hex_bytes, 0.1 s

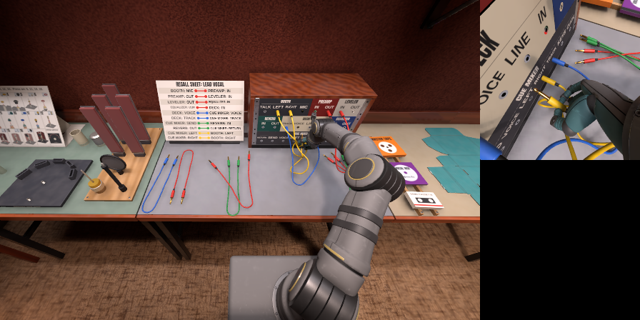R 280 625 639, -56 67 48, 77 64 0, 0, tips 14 32 90, 17 51 91, 5 38 53. Base. Head 0 49. Camera 709, 0 75 66, 100 0 0

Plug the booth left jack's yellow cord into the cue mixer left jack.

7F2811819800800800FFF800800800800800800800800800800800800800800
